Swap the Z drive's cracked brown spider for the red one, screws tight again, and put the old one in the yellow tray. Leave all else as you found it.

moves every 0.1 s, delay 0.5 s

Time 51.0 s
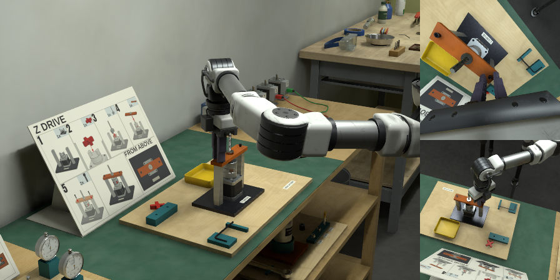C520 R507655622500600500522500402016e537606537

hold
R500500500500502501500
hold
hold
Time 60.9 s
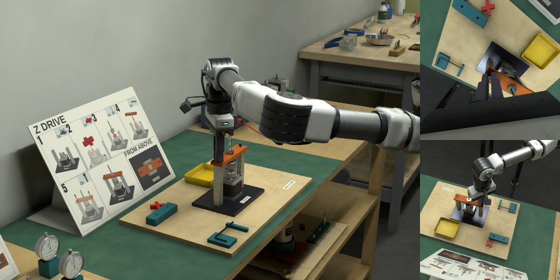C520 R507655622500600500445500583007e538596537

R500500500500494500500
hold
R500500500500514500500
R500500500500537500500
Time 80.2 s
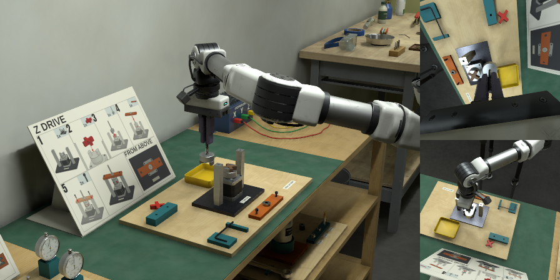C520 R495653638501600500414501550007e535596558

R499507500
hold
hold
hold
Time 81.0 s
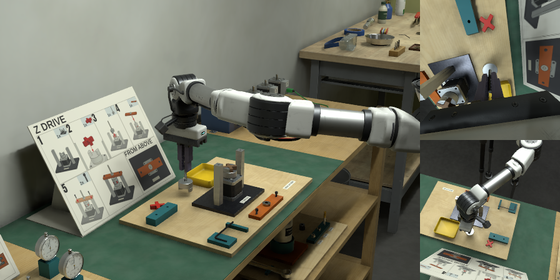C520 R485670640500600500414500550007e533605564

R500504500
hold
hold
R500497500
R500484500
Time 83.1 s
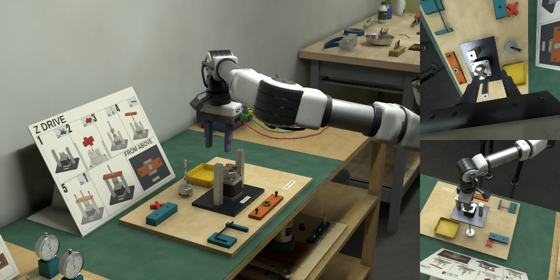C520 R510655635499600500413499550046e536594548

R499508500
R498515500
R498516500
R500511500
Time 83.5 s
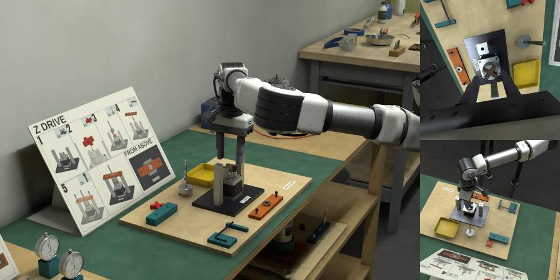C520 R515661635500600500413500550046e536596547

R500506500500501500500
hold
R500500500
R500500500500500500460
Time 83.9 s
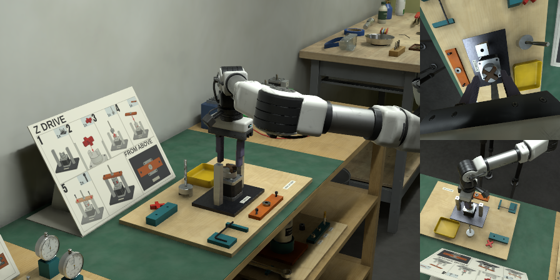C520 R514666635500600500413500550046e535598547

R500500500500500500460
R500500500500500500460
hold
R500499500500500500460
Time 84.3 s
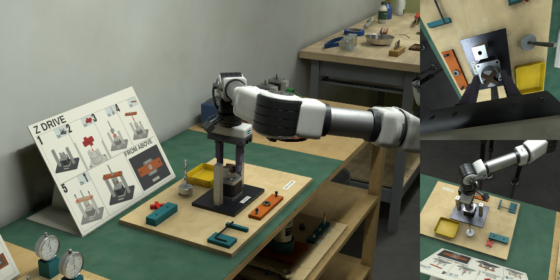C520 R514667635500600500414500550046e535599547

R500500500500500500490
R500499500500500500490
R500493500500500500490
R499485501e501495499
R497479505e500494506
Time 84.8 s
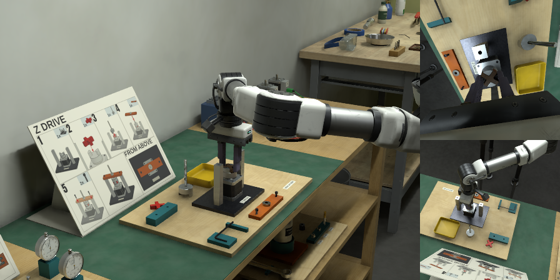C520 R514667635500600500414500550031e535599547

R495478510
R490484521
R484493531
R480504539
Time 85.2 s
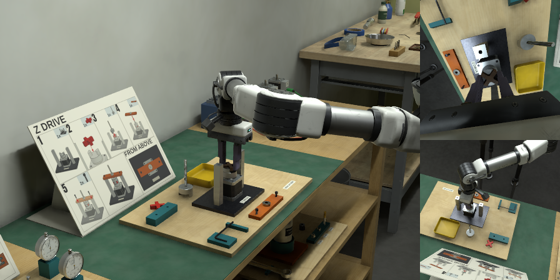C520 R514664635500600500414500550031e535598547

R478513542
R479522542
R481530538
R485535530
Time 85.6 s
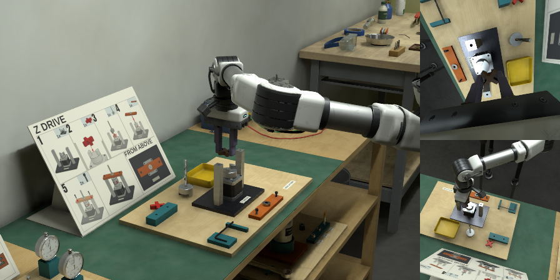C520 R510657643501600500414501550031e535596556

R489536521
R493531512
R496524505
R498513502
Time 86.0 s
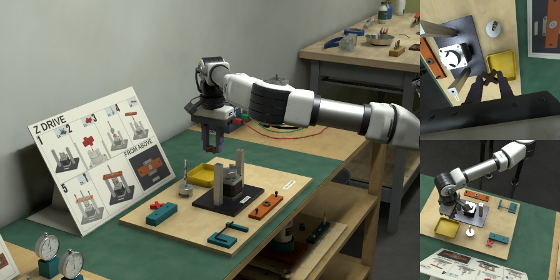C520 R501666660501600500414501550031e535603577

hold
hold
hold
R501508500
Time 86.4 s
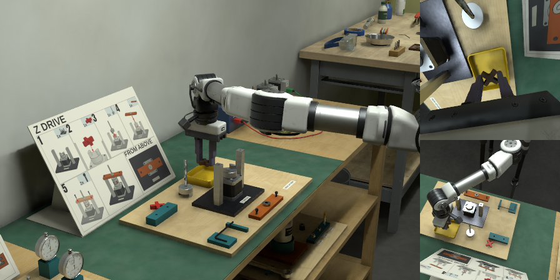C520 R498679666500600500414500550031e536610585

R502516501
R502518501
R501514500
R501509500
R500506500500500500511
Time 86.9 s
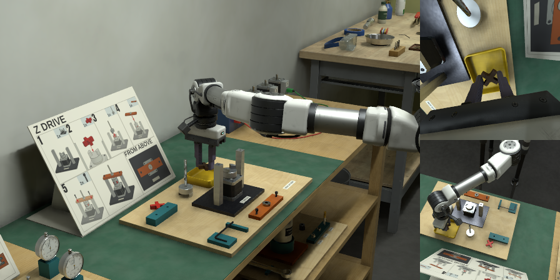C520 R498680666500600500414500550031e536611585

hold
hold
hold
R500498500
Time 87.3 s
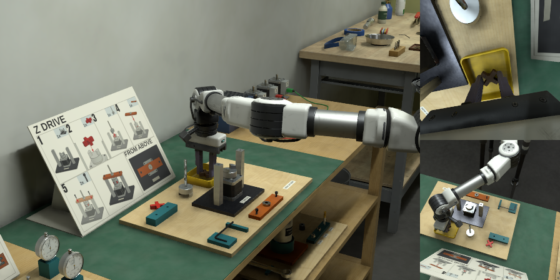C520 R498687667500600500414500550031e536614586

R500483500
R499466499500501500504
R497454494500507500500
R493453488500514500500
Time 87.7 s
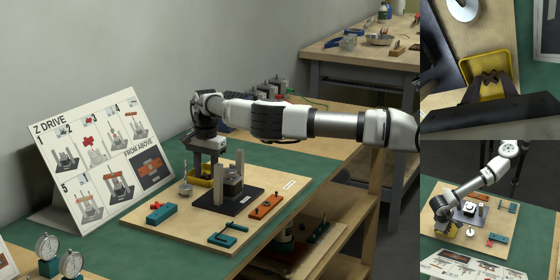C520 R498688667500600500414500550042e536615586

R486458480500521500500
R481466473500527500500
R477476467500533500500
R475486463499536501500
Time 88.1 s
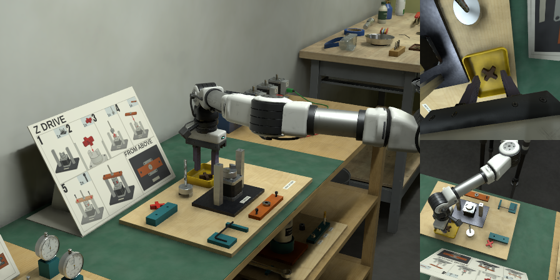C520 R498678666500600500415500552046e536608584

R474495462499538501500
R475501463500538500500
R475507463500538500500
R474512462500538501500
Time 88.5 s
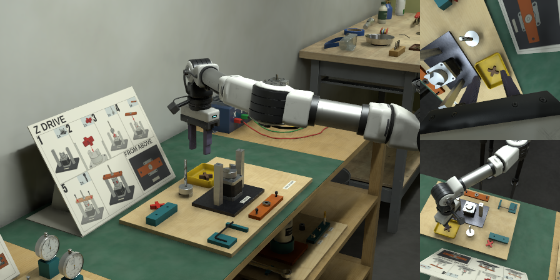C520 R492661657500600500437500578046e535601576

R474519462499537501500
R475526463499534500500
R478531468500527500500
R483533475500519500500
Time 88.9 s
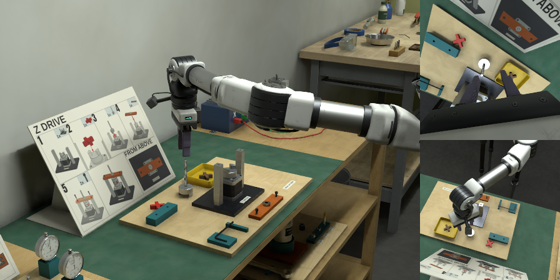C520 R480660639500600500495500600046e534602566

R489528485500510501500
R495522493500504501500
R498512498500502500500
R500504500
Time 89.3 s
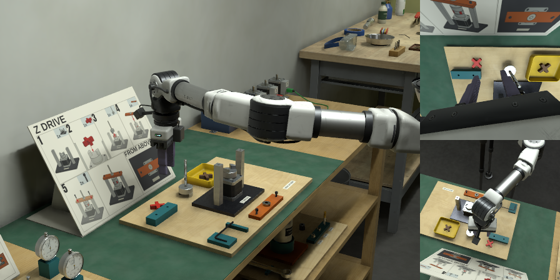C520 R469670623501600500542500591046e533608559

hold
hold
R500511500
R501521501
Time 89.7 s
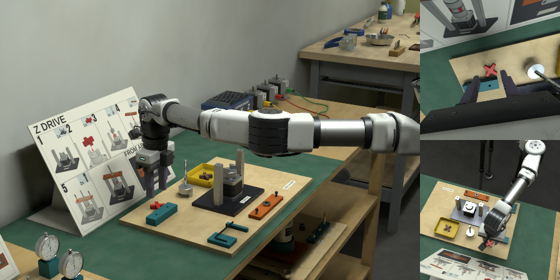C520 R466680619500600500551500586046e533613558

R501522501
R500515501500500501460
R500508500500500501460
R500503499500500500460
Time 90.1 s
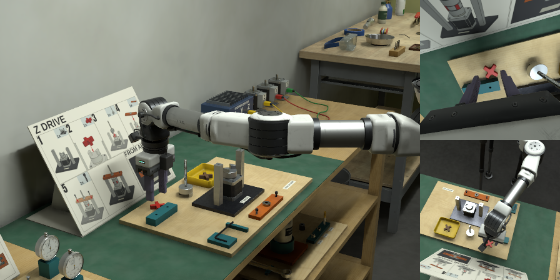C520 R466681619500600500551500586046e533614559

hold
R500500500500500500461
hold
R501497500
